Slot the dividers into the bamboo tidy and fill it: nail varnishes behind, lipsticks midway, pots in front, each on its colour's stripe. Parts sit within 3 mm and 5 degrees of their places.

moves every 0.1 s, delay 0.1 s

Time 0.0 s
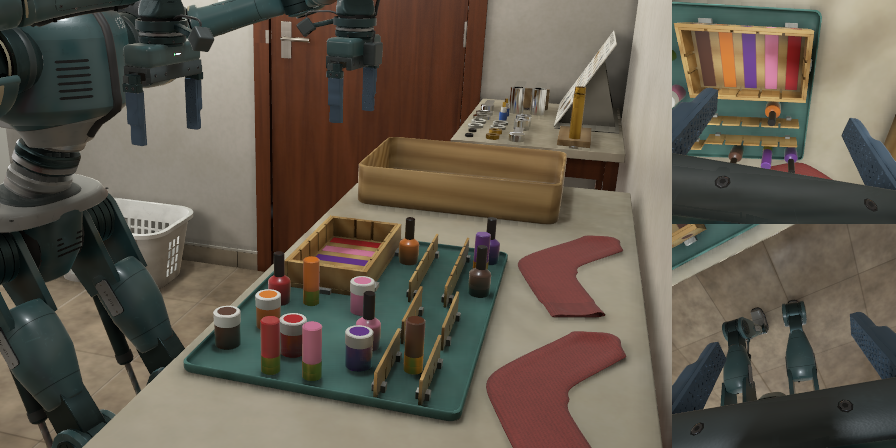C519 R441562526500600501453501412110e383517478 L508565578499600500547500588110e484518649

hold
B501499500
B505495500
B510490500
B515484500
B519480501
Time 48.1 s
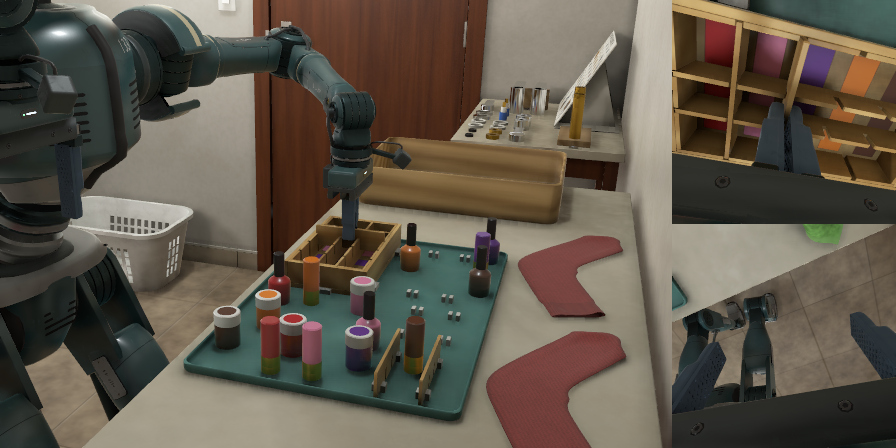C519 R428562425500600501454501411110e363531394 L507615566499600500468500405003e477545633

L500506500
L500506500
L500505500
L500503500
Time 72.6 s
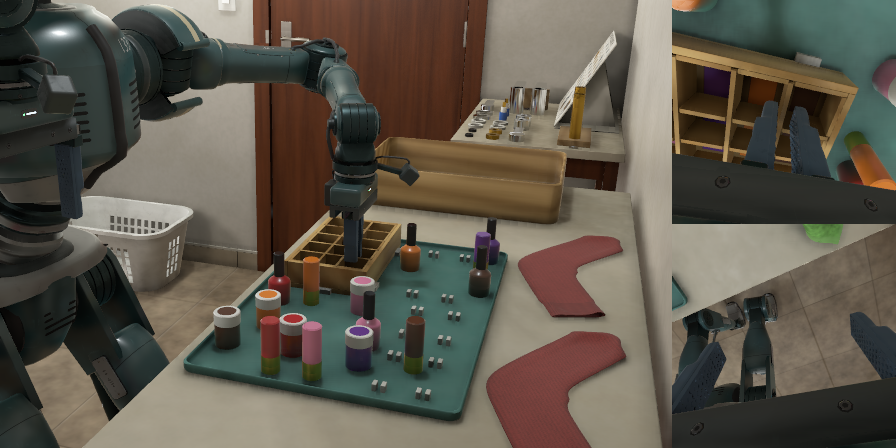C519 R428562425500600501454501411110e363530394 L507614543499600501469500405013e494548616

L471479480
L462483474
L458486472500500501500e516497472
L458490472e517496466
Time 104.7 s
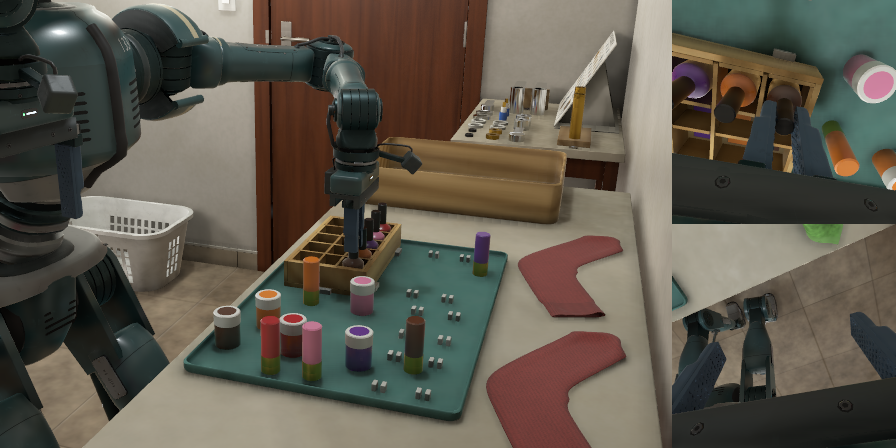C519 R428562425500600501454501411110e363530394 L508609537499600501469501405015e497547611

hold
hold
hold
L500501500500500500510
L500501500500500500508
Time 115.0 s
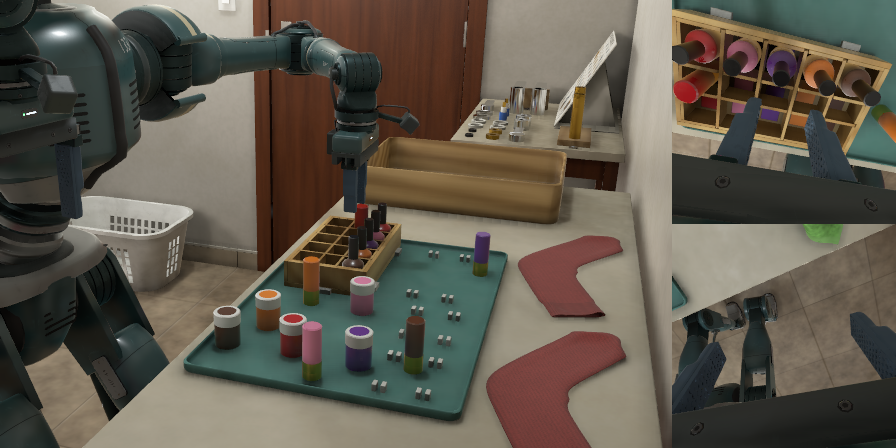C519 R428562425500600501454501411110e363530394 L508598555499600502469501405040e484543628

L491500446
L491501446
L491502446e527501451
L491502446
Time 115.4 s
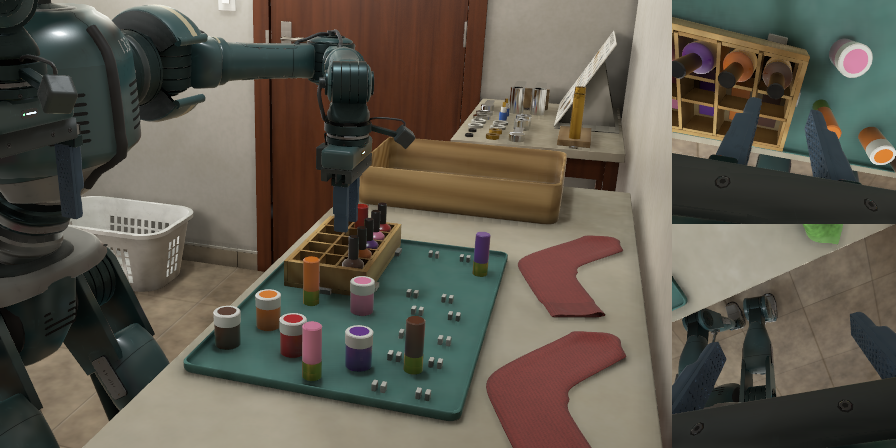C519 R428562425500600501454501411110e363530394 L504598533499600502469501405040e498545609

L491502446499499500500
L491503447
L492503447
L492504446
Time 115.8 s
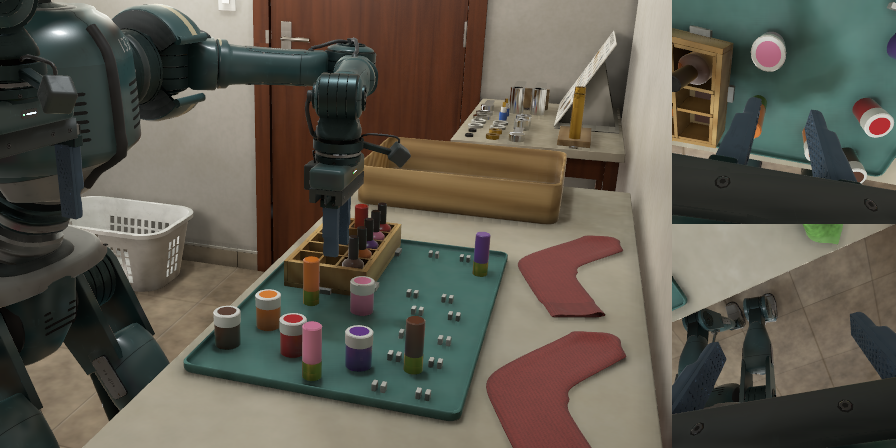C519 R428562425500600501454501411110e363530394 L500600508499600501470501405040e508546582

L491504446
L491505446
L491505447
L492505449
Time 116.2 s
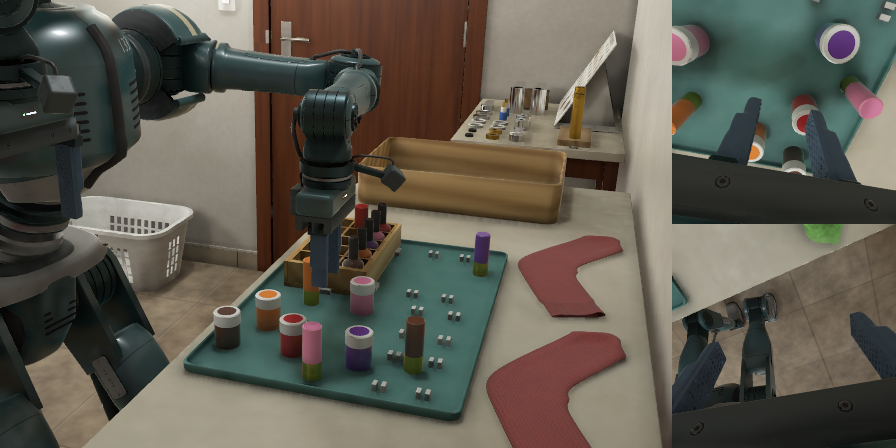C519 R428562425500600501454501411110e363530394 L497601488499600502470501405040e508547564

L493505453
L494505464
L496504478
L499502490
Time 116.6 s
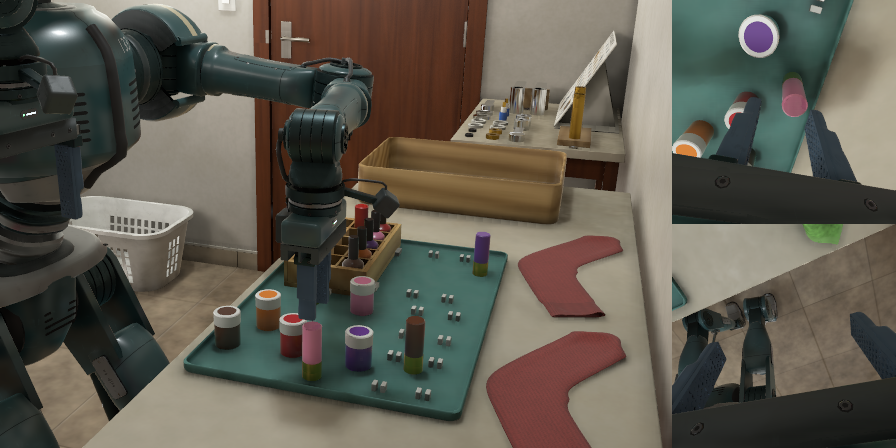C519 R428562424500600501454501411110e363530394 L494604470499600502469501405040e503548544

hold
hold
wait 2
L500505500
L500511500
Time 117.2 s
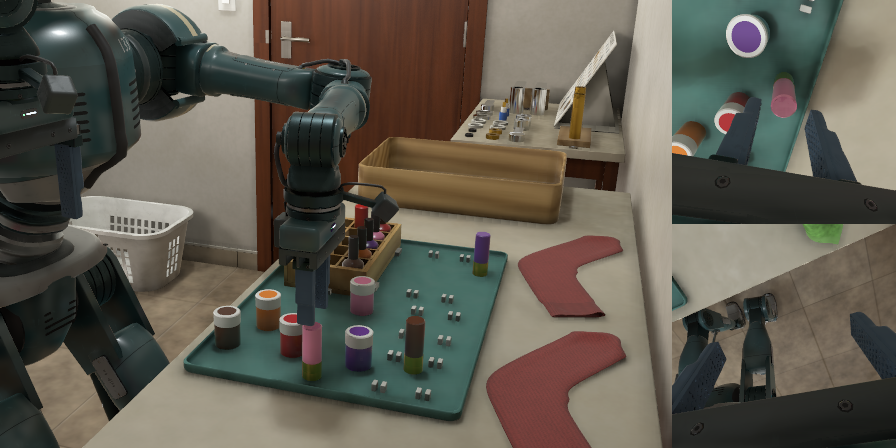C519 R428562425500600501454501411110e363530394 L494604469500600501469501405040e503549543

L500518500
L500521500500500500477
L499517500
L500508500
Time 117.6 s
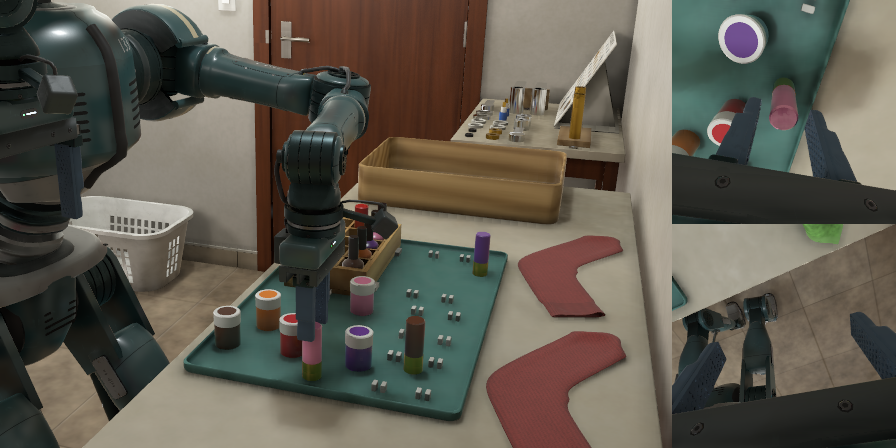C519 R428562425500600501454501411110e363530394 L494611469499600501470501405035e502553543

hold
L500501500
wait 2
L500494500
L500486500
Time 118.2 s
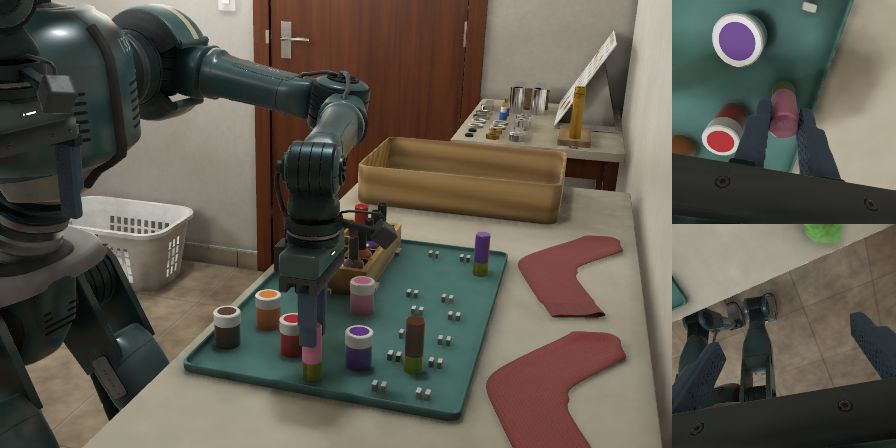C519 R428562425500600501454501411110e363530394 L494612469499600501470501405023e502553543

L500473500
L500466503
L502466513
L504471526
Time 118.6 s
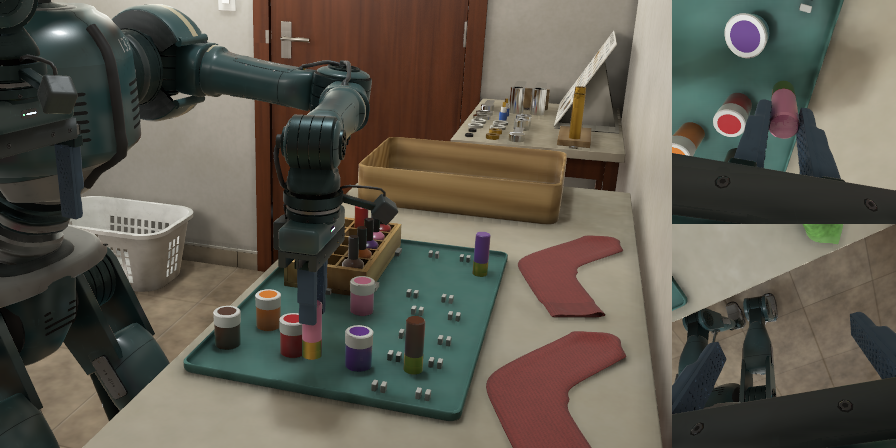C519 R428562425500600501454501411110e363530394 L494601470500600501469501405023e504546545

L506477539
L507481548e511489545
L508485552e509490550
L508487553
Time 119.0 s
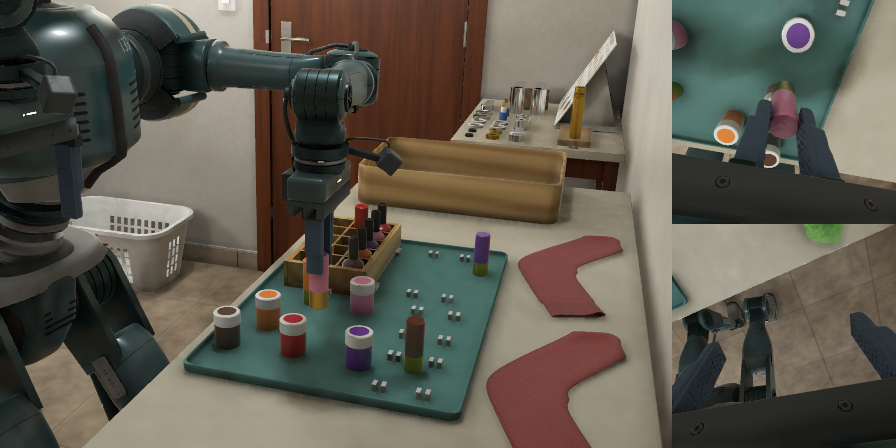C519 R428562425500600501454501411110e363530394 L496592487500600501470500405023e508542563

L508490553
L508492554
L508494554
L508495554
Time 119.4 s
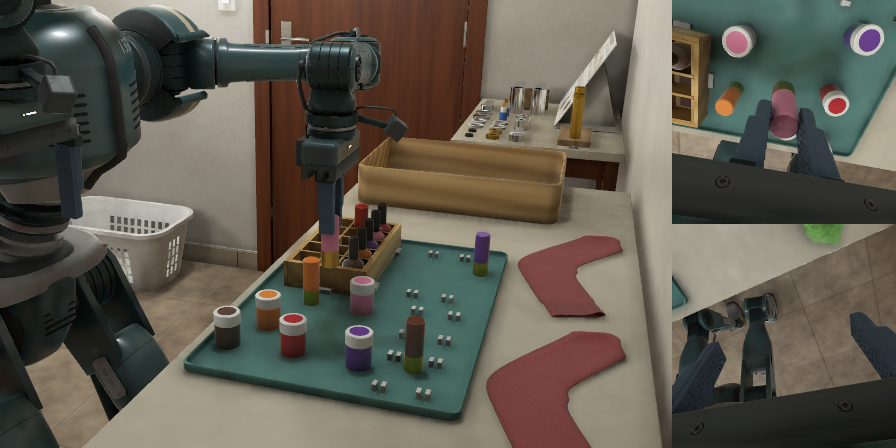C519 R428562425500600501454501411110e363531394 L500588509499600501470500405023e507541586

L508496554
L508497554
L508499554
L508501554
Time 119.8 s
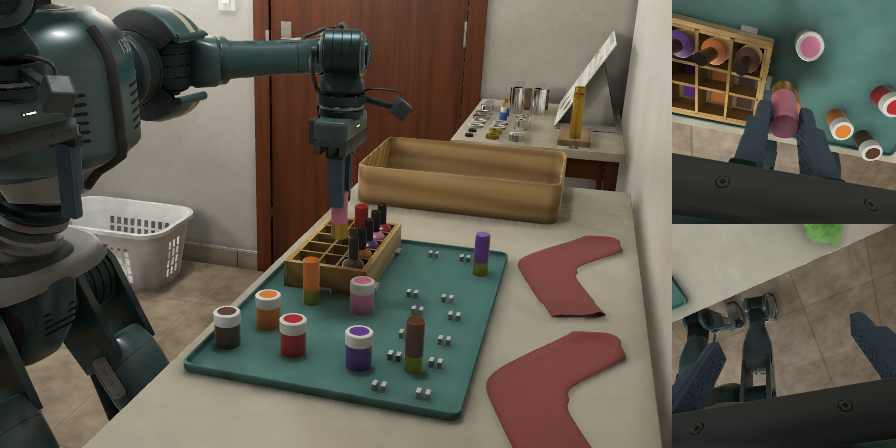C519 R428562425500600501454501411110e363531394 L503586531499600501470500405023e499541608

L508503554
L508505553
L508508553
L508512551501501500500
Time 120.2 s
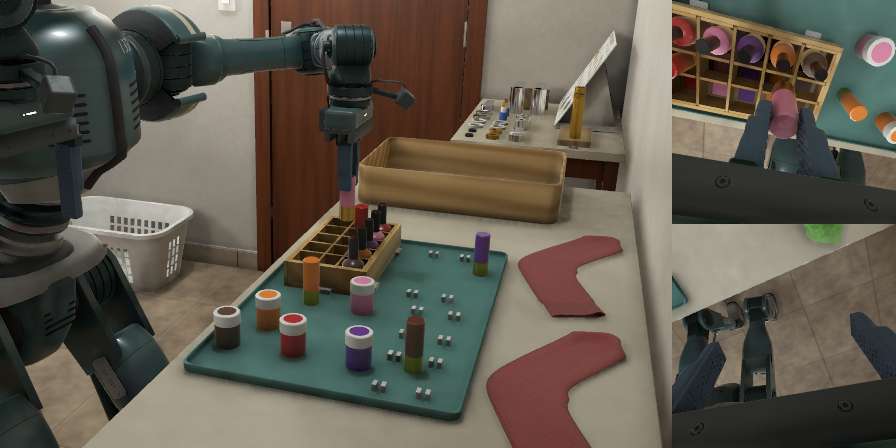C519 R428562425500600501454501411110e363531394 L506587553499600500470500405023e485542627

L507519545
L506524535
L504523521
L501518508
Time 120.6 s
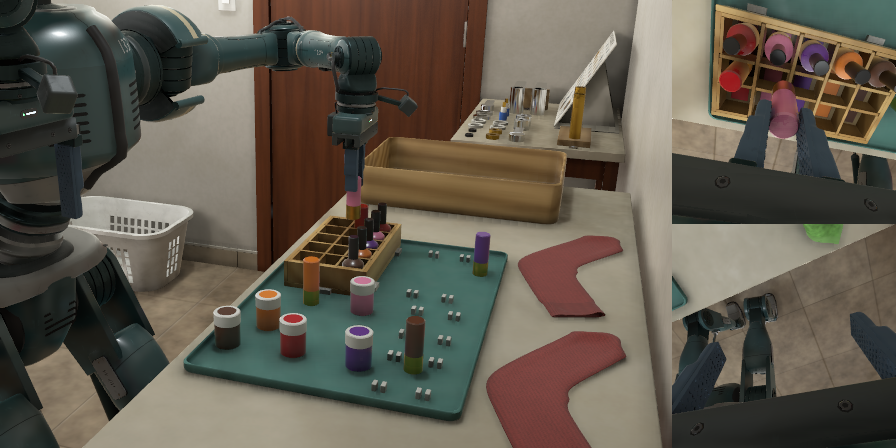C519 R428562425500600501454501411110e363531394 L508594569498600501469500405023e475542635

L500510501
hold
hold
hold
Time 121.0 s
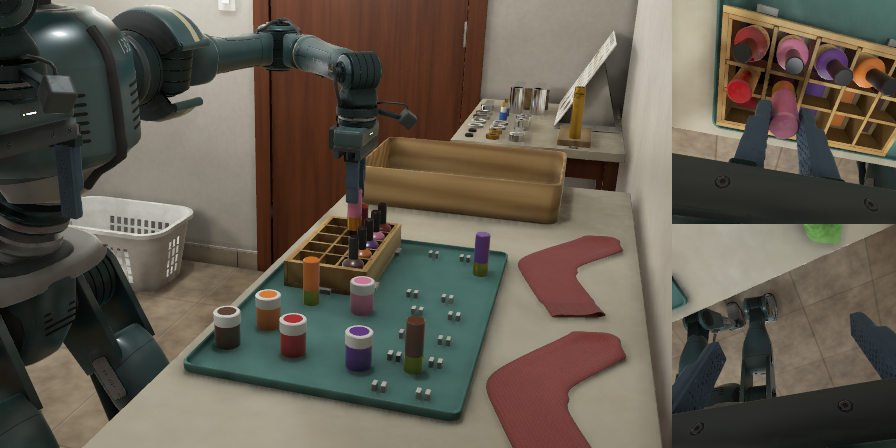C519 R428562425500600501454501411110e363531394 L509599571498600501469500405023e473542636

hold
L500510500499500500500
L500520500
L500525500
L500522499
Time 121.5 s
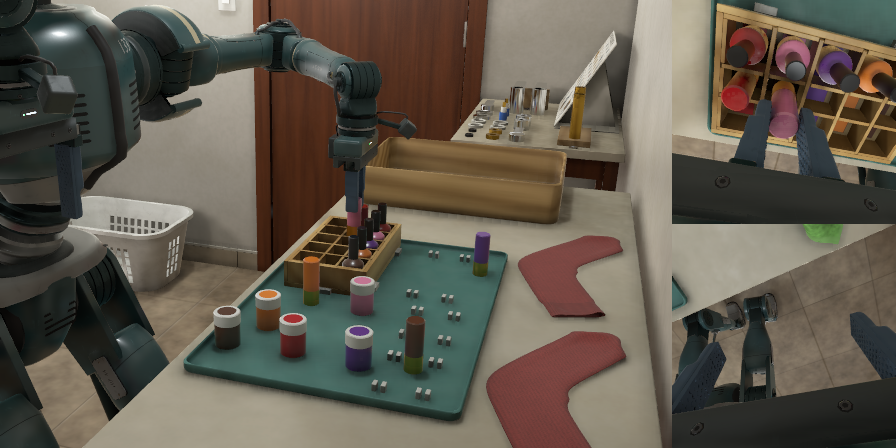C519 R428562425500600501454501411110e363531394 L509605571498600500469500405023e473543637

L500515500
L500508500
hold
hold
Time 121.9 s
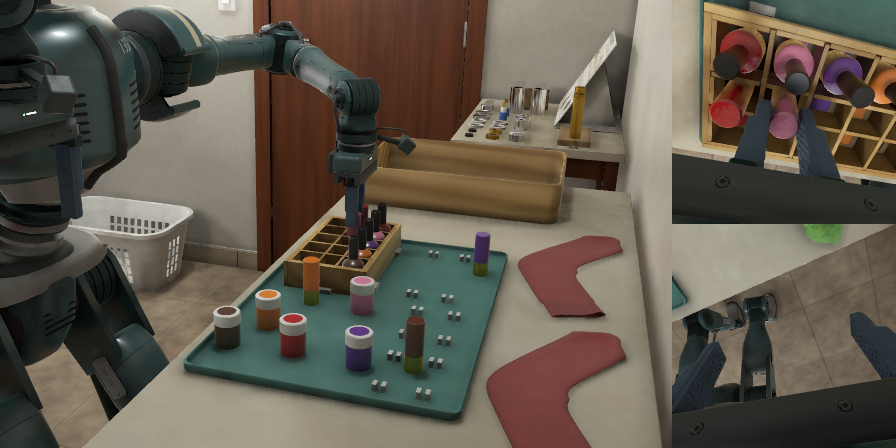C519 R428562425500600501454501411110e363530394 L509610571498600500469499405024e473543636

L500500500500500500510
L500500500500500500508
hold
hold
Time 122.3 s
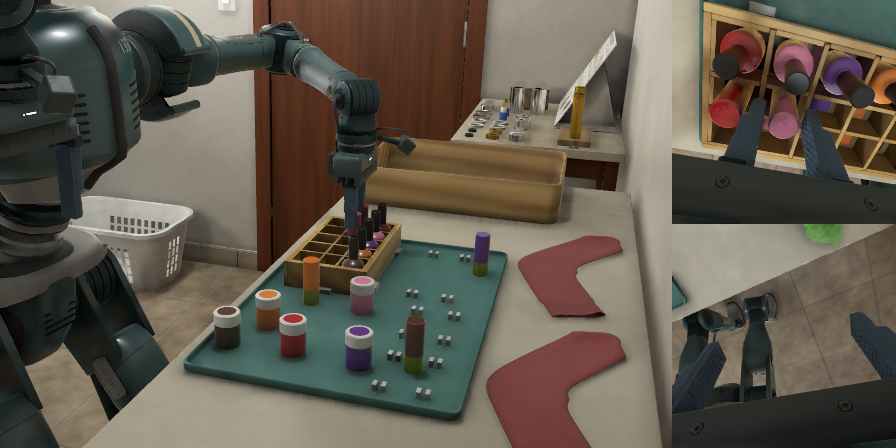C519 R428562425500600501454501411110e363531394 L509610571498600500469500405031e474543636

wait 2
L500493500
L500486500
L501478500
L505475498500500500509
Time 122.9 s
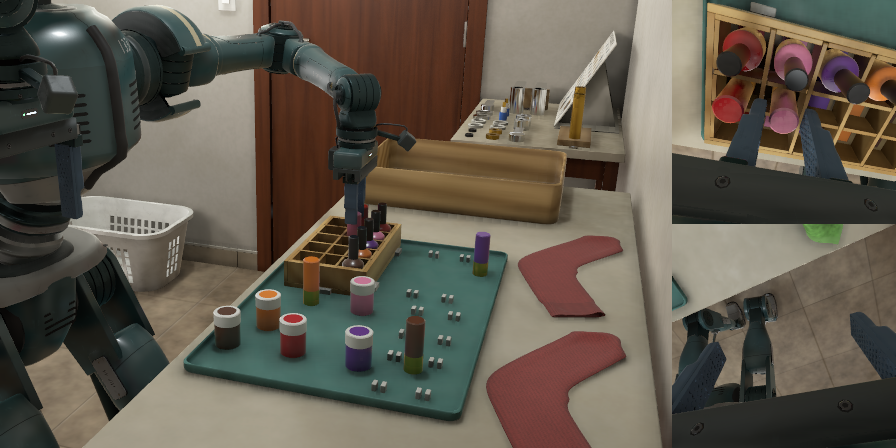C519 R428562425500600501454501411110e363531394 L509606571498600500469500405031e473543636

L517479494
L532485489e524501484
L543492485e530501477
L548497483e532501472
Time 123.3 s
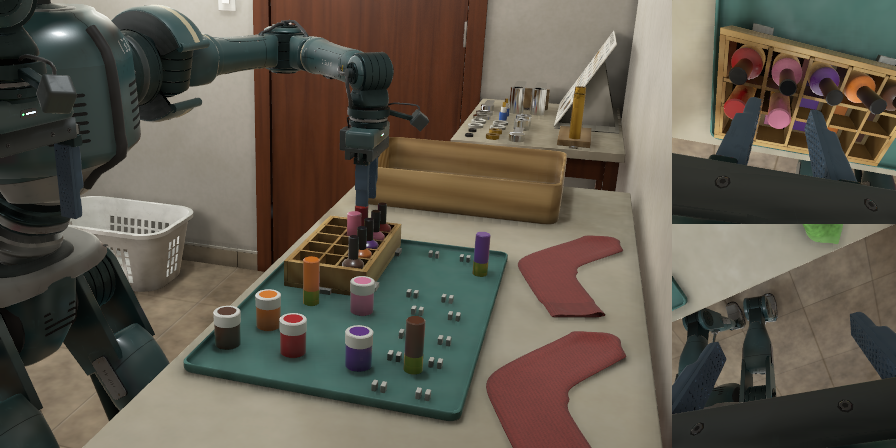C519 R428562425500600501454501411110e363530394 L516599569498600500469500405040e478543633

L550502483
L551504482
L551506482
L550507483501499499500
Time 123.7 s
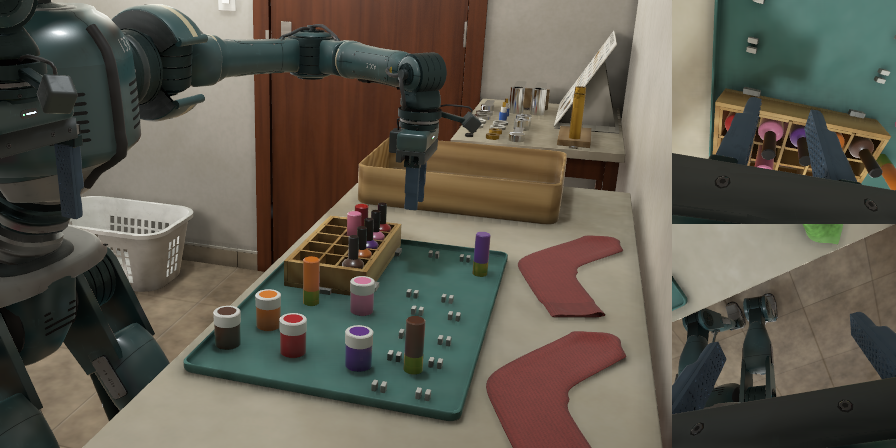C519 R428562425500600501454501411110e363530394 L536599562498600500469500405040e491544621

L548509484
L544509485
L533509489
L521507493
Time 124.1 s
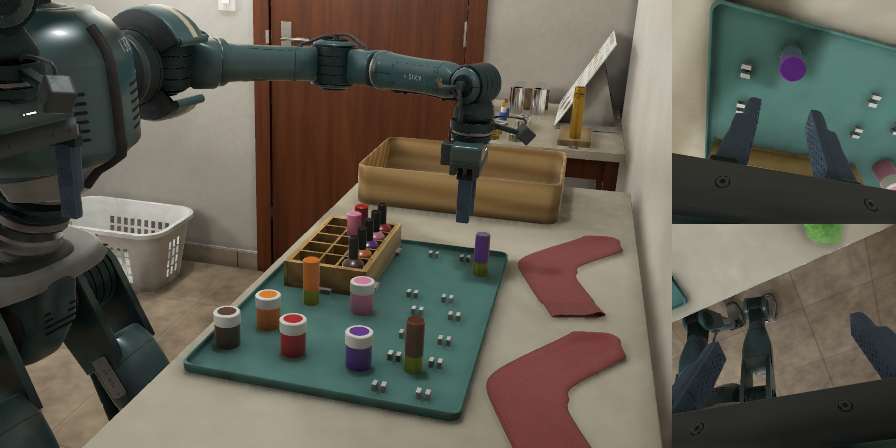C519 R428562425500600501454501411110e363530394 L556602555498600501470500405040e501546604

L510505497
hold
L500501501
hold
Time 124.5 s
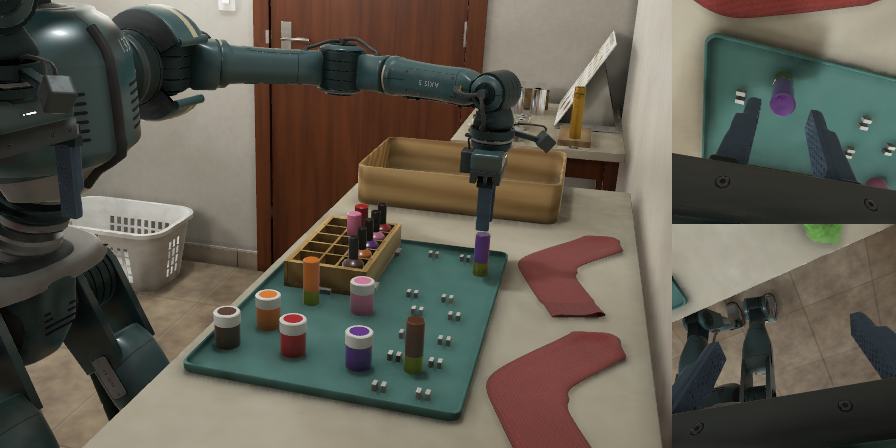C519 R428562425500600501454501411110e363530394 L562604553499600501470501405040e503547599

hold
hold
L500505500
L500511501
L500518501
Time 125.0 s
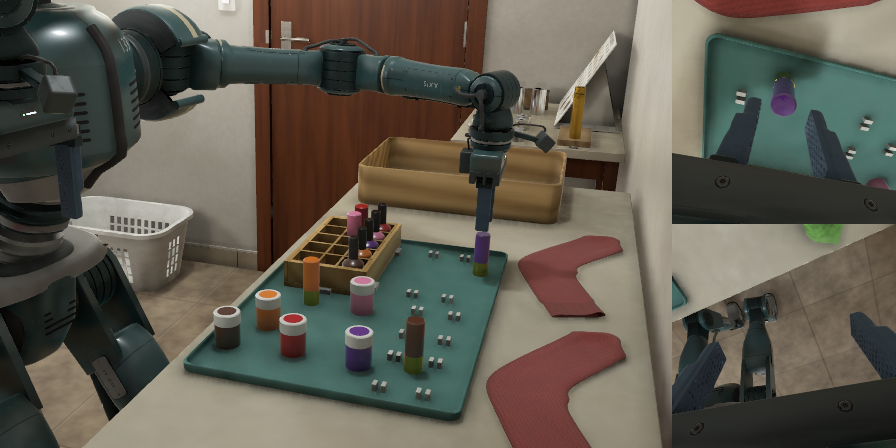C519 R428562425500600501454501411110e363530394 L561605553499600501470501405040e503548599

L501521500500500500477
L500517499
L500509499
hold
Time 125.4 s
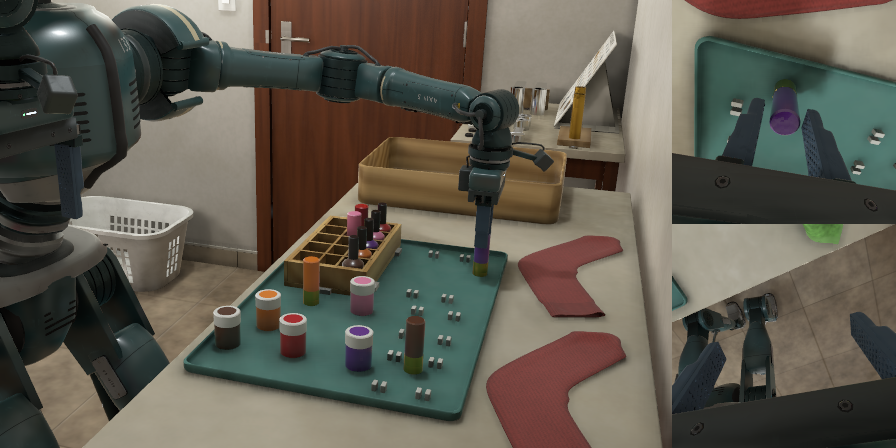C519 R428562425500600501454501411110e363530394 L562612553499600501470501405026e503550598

hold
L500501500
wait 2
L500494500
L500486500
L499476500
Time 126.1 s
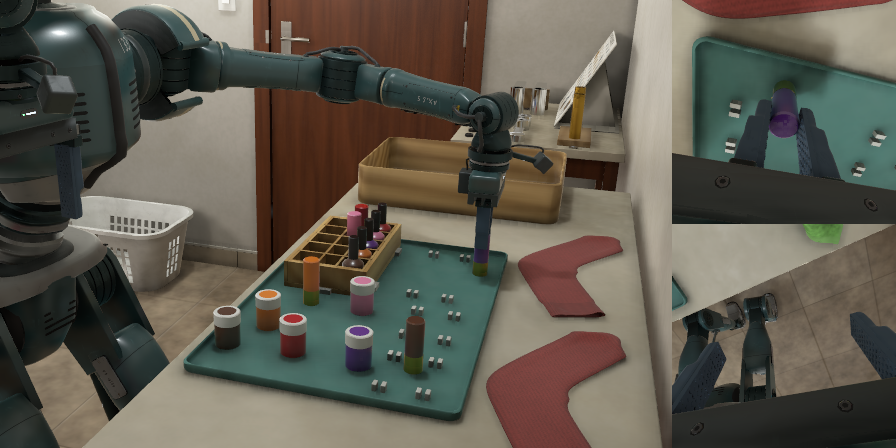C519 R428562425500600501454501411110e363530394 L562611553499600501470501405023e503549599

L496470501
L484469503e495486515
L471471504e490486525
L459475506
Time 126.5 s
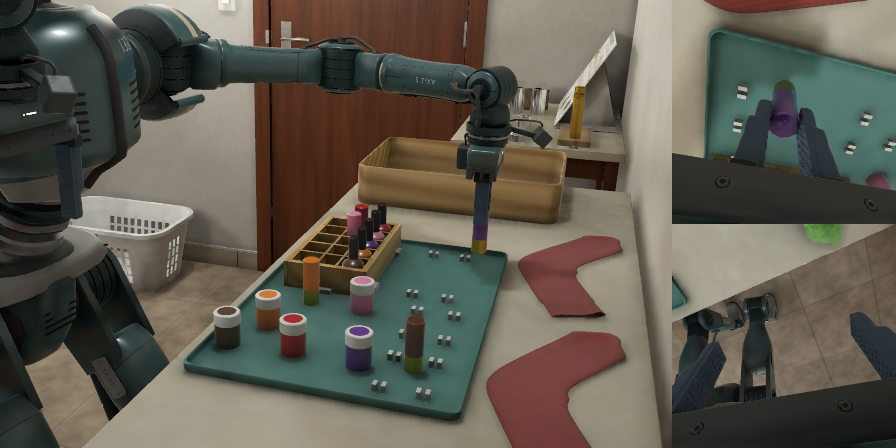C519 R428562425500600501454501411110e363530394 L557599554499600501470501405023e501544605

L453479507
L450482507
L448485506
L447487507500501501500
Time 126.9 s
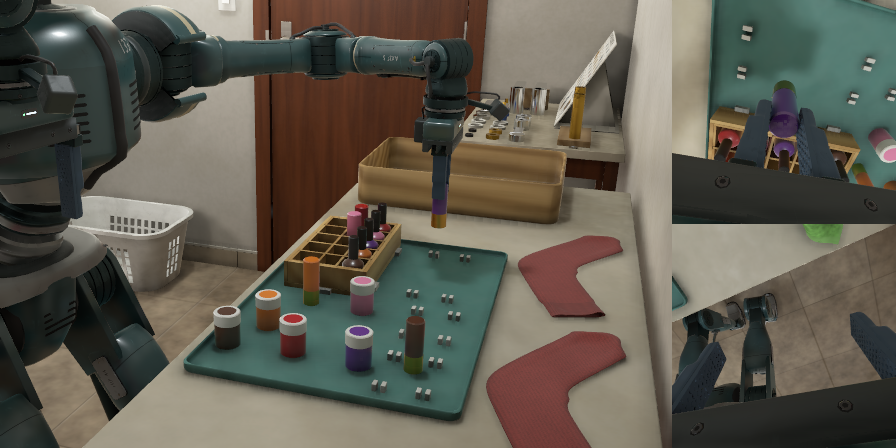C519 R428562425500600501454501411110e363531394 L538591556500600501470501405023e493542618

L447489507
L447493507
L449497507
L459503505
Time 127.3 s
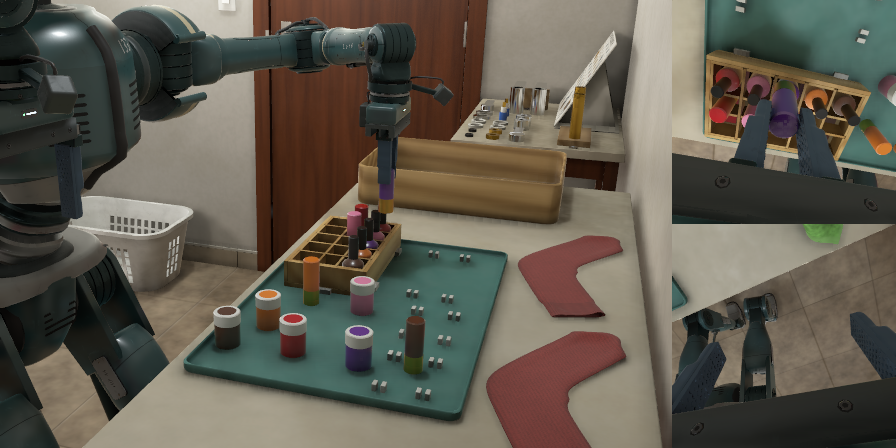C519 R428562425500600501454501411110e363531394 L516587559499600501469501405023e484541628

L470510504
L484521502
L495529501
L500527500
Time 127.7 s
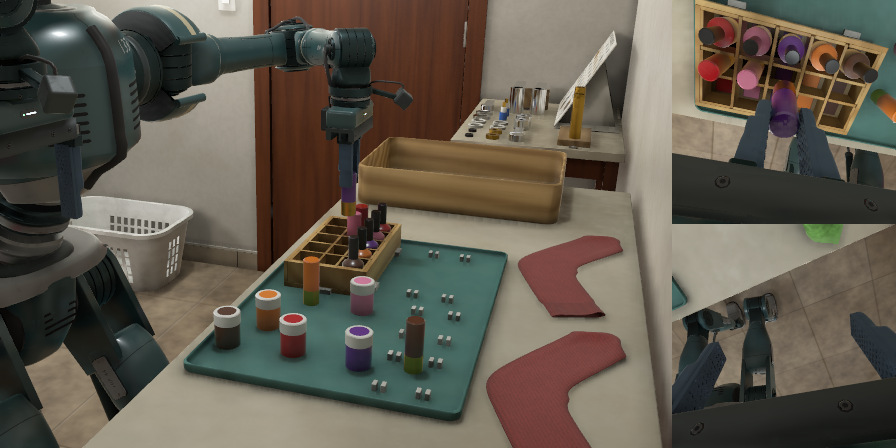C519 R428562425500600501454501411110e363531394 L505592561499600501469501405023e481543631

L501520500
L500510500
hold
hold
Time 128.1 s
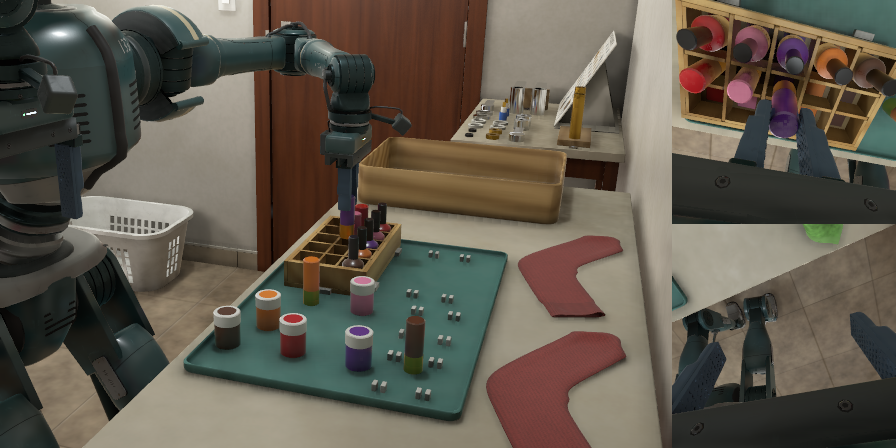C519 R428562425500600501454501411110e363531394 L505599561499600501469501405023e480544631

L500500500
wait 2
L500510500
L500520500
L500525500
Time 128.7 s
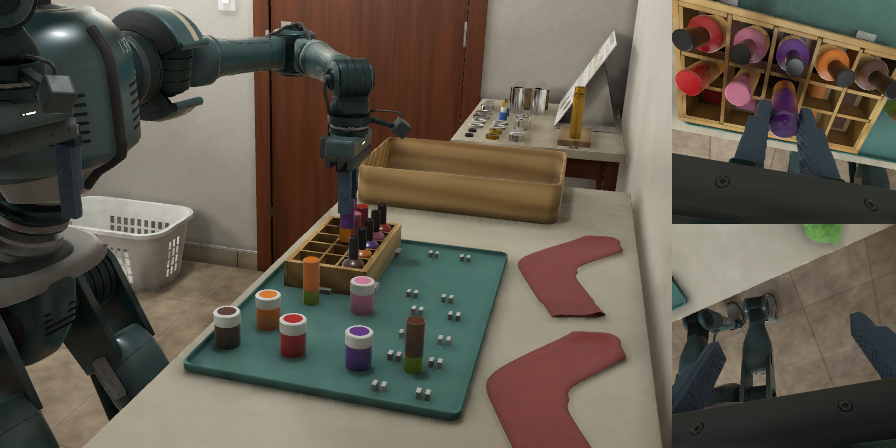C519 R428562425500600501454501411110e363531394 L505603561498600501469501405023e480544631

L500522500
L500515500
L500508500
hold
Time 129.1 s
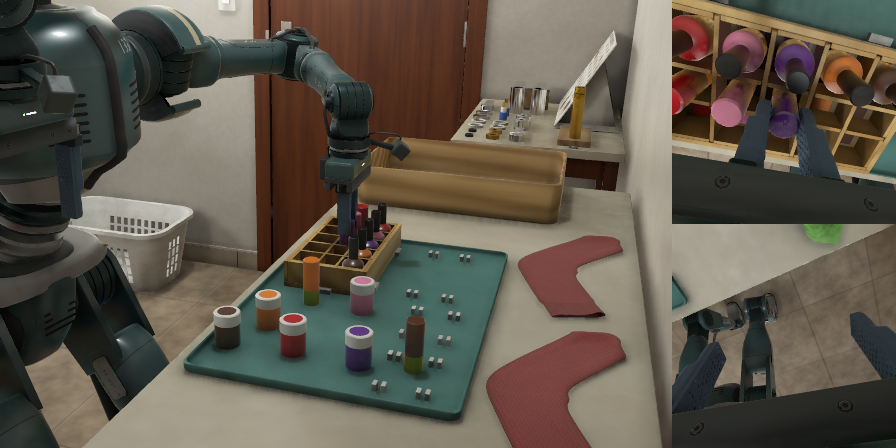C519 R428562425500600501454501411110e363531394 L505610561499600501469501405023e481546631

hold
L500501500500500500510
L500501500500500500508
hold
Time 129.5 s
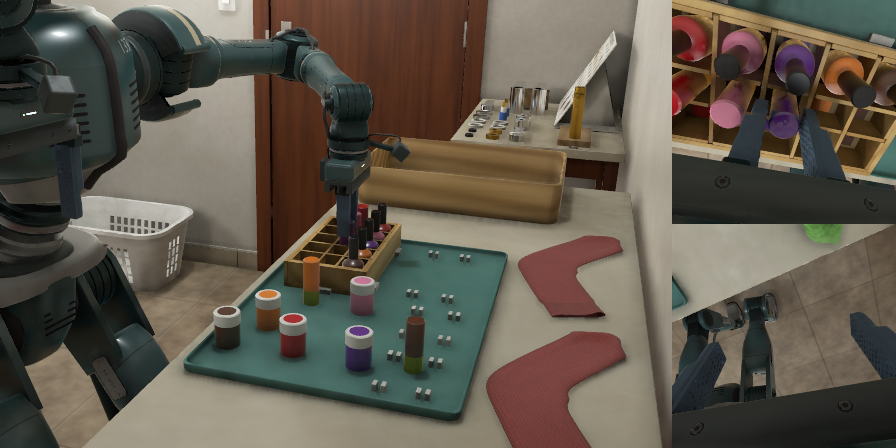C519 R428562425500600501454501411110e363531394 L505610561499600501469501405033e481546631

hold
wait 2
L500493500
L500487499
L499481499
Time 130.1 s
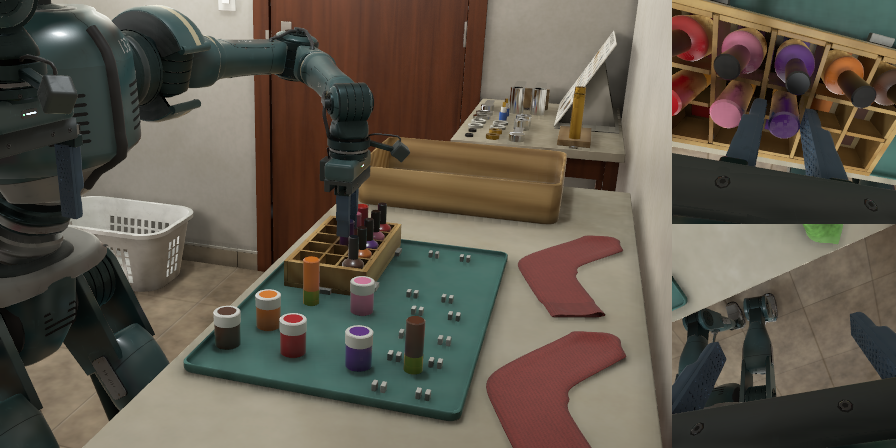C519 R428562425500600501454501411110e363531394 L505609561499600501469501405031e481546631

L498479496500500500509e503494498
L495483485e510496492
L491490473e520498482
L486495462
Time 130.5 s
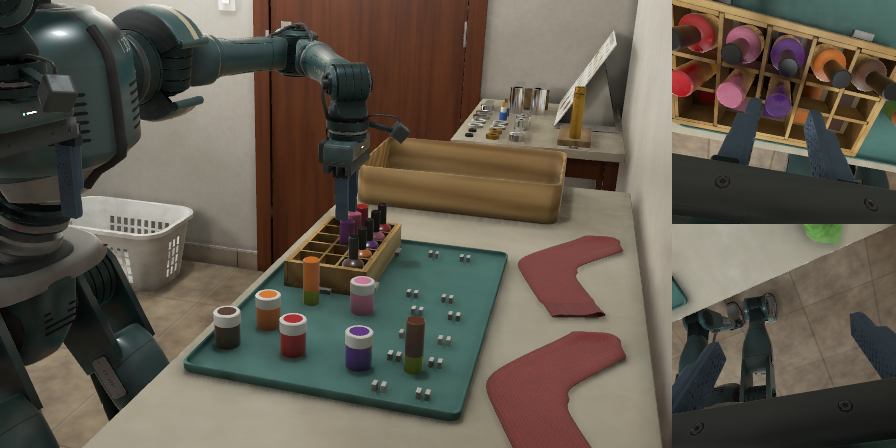C519 R428562425500600501454501411110e363530394 L504601557499600501469501405040e485544627

L484497455
L482499452
L483501452
L484504455499499501500
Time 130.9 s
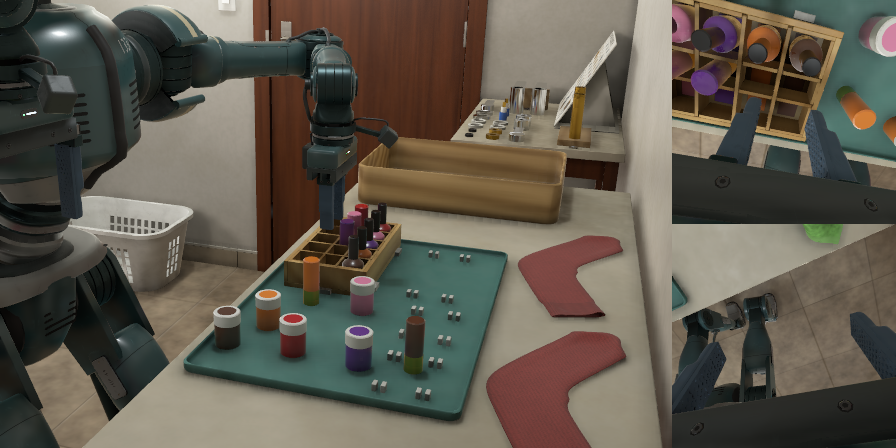C519 R428562425500600501454501411110e363530394 L497600539499600502469502405040e498546610

L485506460
L490507471
L494508483
L498505493
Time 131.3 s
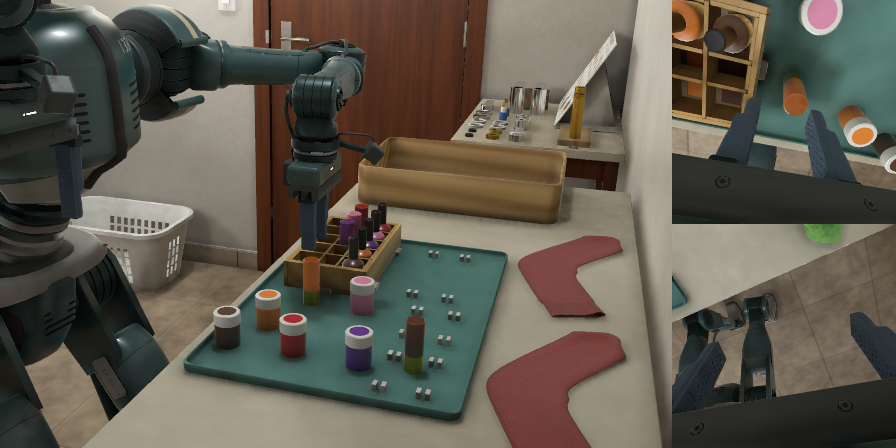C519 R428562424500600501454501411110e363530394 L492603524498600501470501405040e504548597

L499502498
hold
hold
hold
L500508500
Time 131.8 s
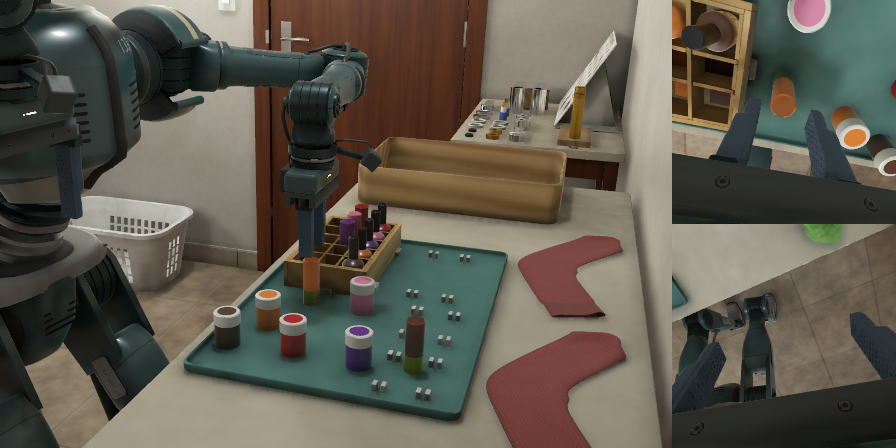C519 R428562425500600501454501411110e363530394 L492604523498600501470501405040e504549597

L500515500
L500519501
L500518500500500499477
L500513500
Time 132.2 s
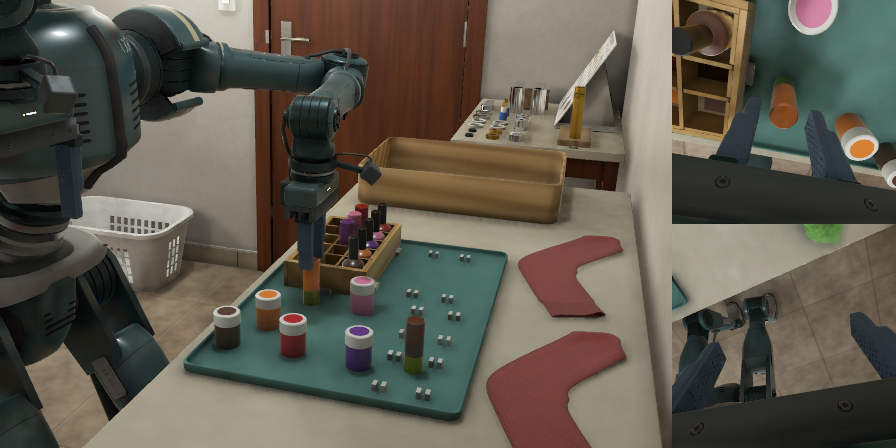C519 R428562425500600501454501411110e363530394 L492611523499600501470501405040e503552597

L500507500
hold
hold
hold
L500495500
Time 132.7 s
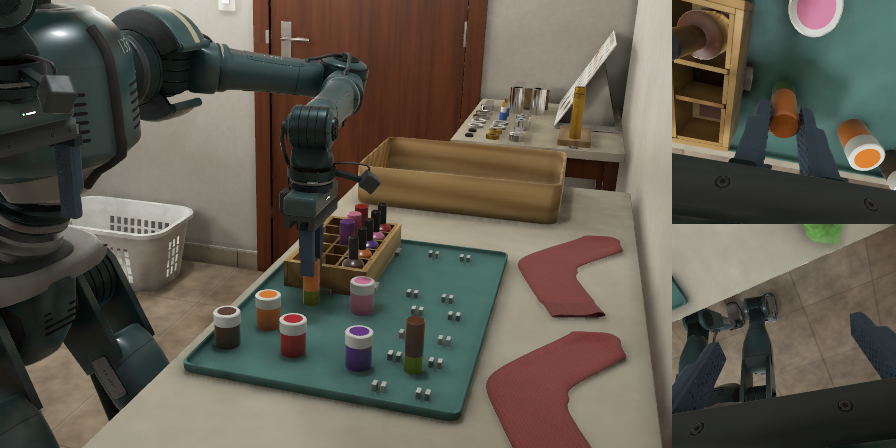C519 R428562425500600501454501411110e363530394 L492612523499600501470501405024e503552597

L500487500e501492499
L500476501e501487500
L501470503e500485503
L505472513e496486514
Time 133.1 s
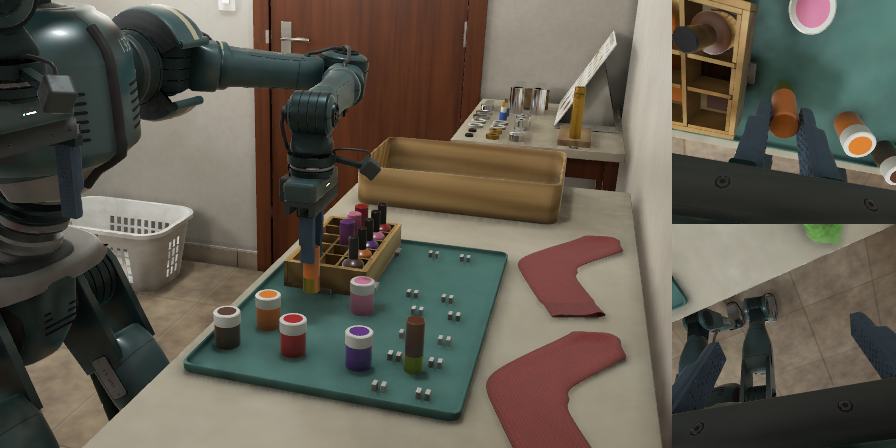C519 R428562425500600501454501411110e363530394 L492604524499600501470501405024e503548597

L509478524
L514486537
L517492544500501500500
L516500545
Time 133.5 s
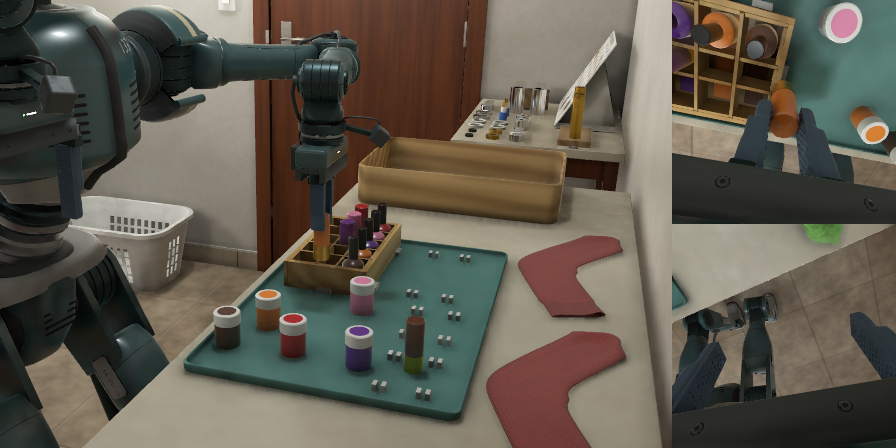C519 R428562425500600501454501411110e363531394 L496597535499600501469501405024e500545607

L515504541
L511506530
L507506518
L503504508
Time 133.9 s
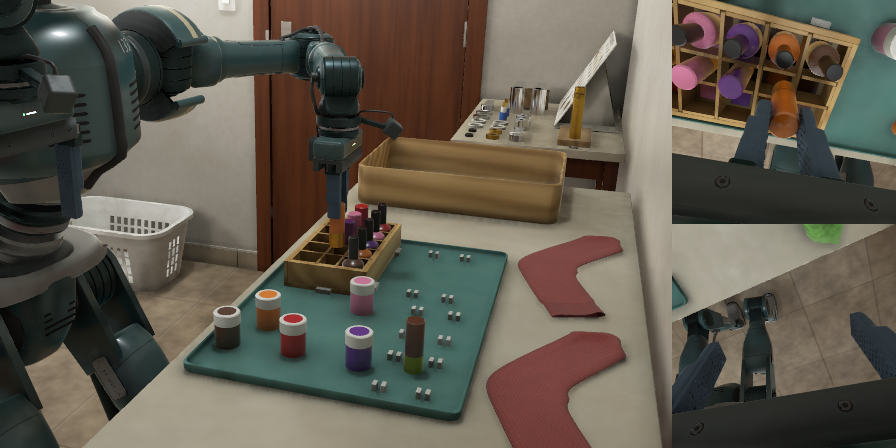C519 R428562425500600501454501411110e363531394 L501599550499600501469500405024e489544623

hold
hold
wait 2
L500502499
L500506499
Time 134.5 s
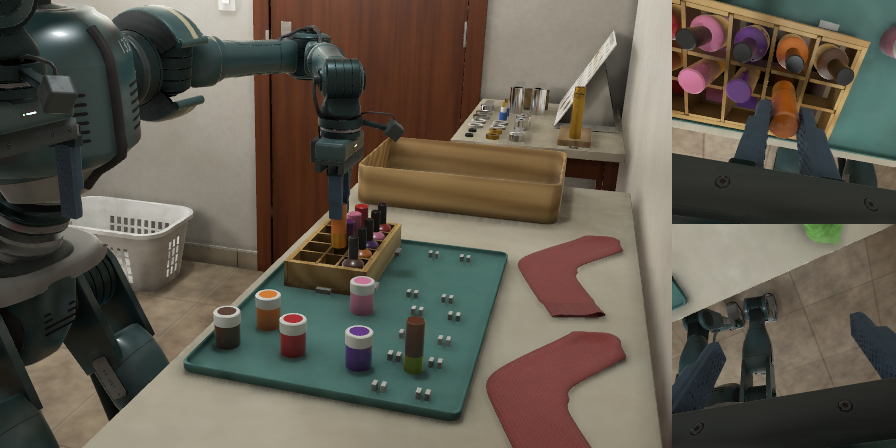C519 R428562425500600501454501411110e363530394 L502600551499600501469500405024e488544624

L501512500
L501518500
L500521500
L500520500
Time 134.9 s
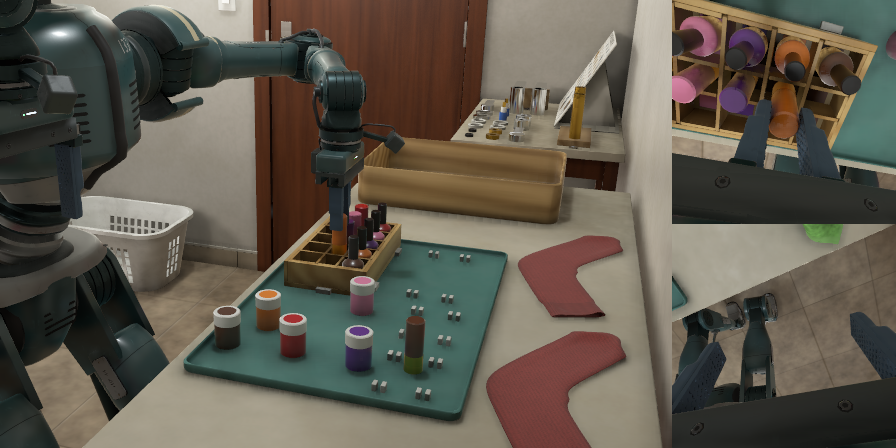C519 R428562425500600501454501411110e363530394 L502606551499600501469500405024e488546624

L500513500
L500507500
hold
hold
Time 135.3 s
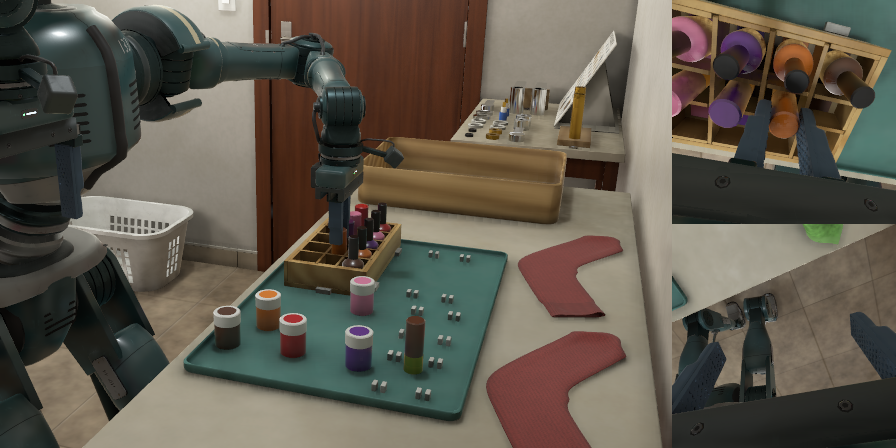C519 R428562425500600501454501411110e363530394 L502610550499600501469500405024e488547623

hold
L500500500500500500510
L500500500500500500508
hold
hold
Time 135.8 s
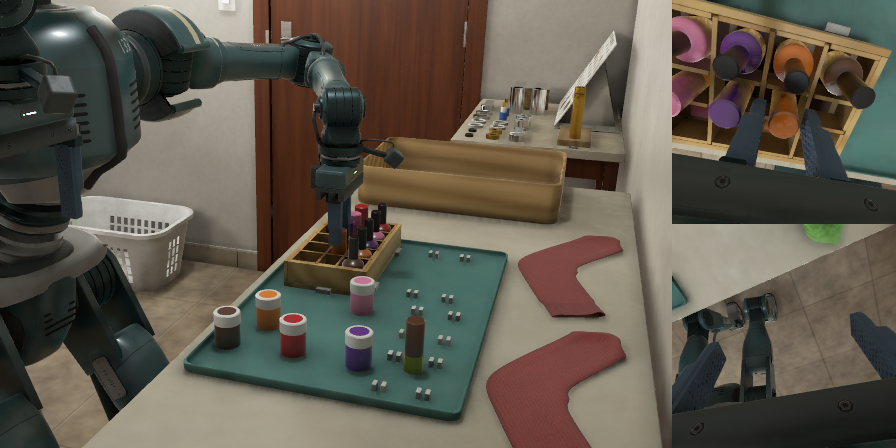C519 R428562425500600501454501411110e363530394 L502610550499600501469500405032e488547623

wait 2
L500493500
L500485500
L500478498
L501476494500500500509e505491495
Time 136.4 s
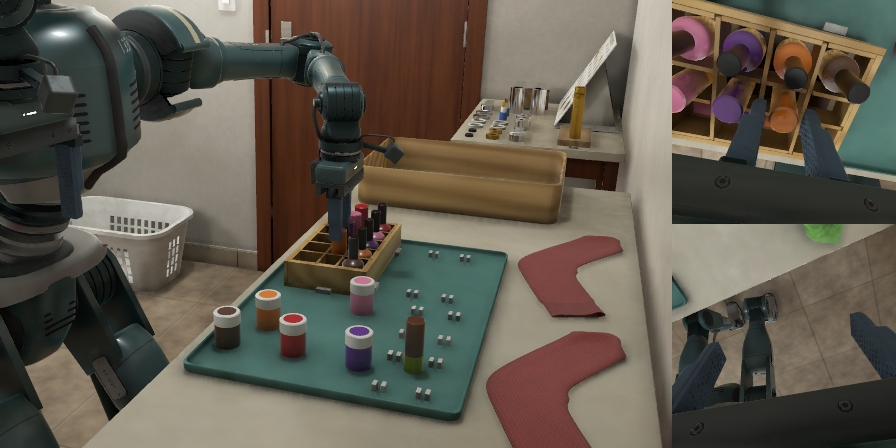C519 R428562425500600501454501411110e363530394 L502606550499600501469500405032e488546624

L506479481
L511485467
L514491455
L516494449
